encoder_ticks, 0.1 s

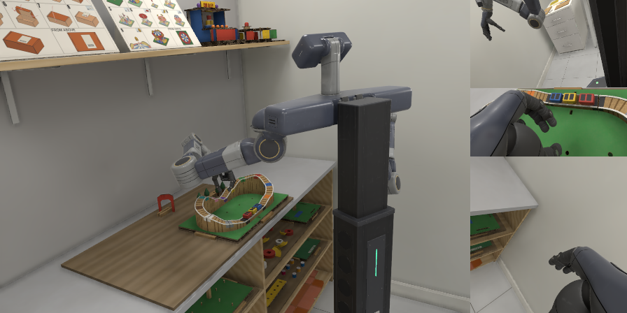R joints 88 29 -26 116 29 -104 -10, 299 -521 173, 0 0 -100, 83 -56 0, 96, tips 15 -12 123, 21 106 124, 4 106 125, -13 107 122, -28 104 102. L joints 51 74 -81 75 110 -99 -83, 438 225 146, -13 4 -99, 36 93 -1, 23, tips 15 -28 124, 24 -66 125, 6 -66 125, -10 -40 66, -21 -39 60. Torso joints 638. Base. Camera -918 854 725, 85 -44 -28, -47 -88 -8
3051,2376,1748,3366,2374,863,1935,96,15,-12,123,21,106,124,4,106,125,-13,107,122,-28,104,102,2629,2891,1122,2896,3305,927,1107,23,15,-28,124,24,-66,125,6,-66,125,-10,-40,66,-21,-39,60,638,0,0,2048

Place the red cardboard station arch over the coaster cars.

3051,2376,1748,3367,2374,863,1935,96,15,-12,123,21,106,124,4,106,125,-13,107,122,-28,104,102,2651,2892,1141,2863,3297,957,1138,24,15,-27,124,24,-66,125,6,-67,126,-10,-41,66,-20,-39,59,638,0,0,2048
